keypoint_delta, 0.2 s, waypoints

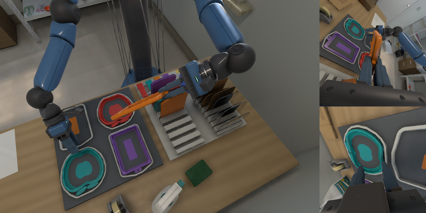R -339 663 190, 29 80 -52, -36 60 72, 42. L 13 435 292, -86 49 -14, -44 -57 69, 11. Base. Camera 741, 0 87 49, 100 0 0

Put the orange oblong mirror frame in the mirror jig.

R498474519541481517548474486 L502510513488462510472457532 B500500500
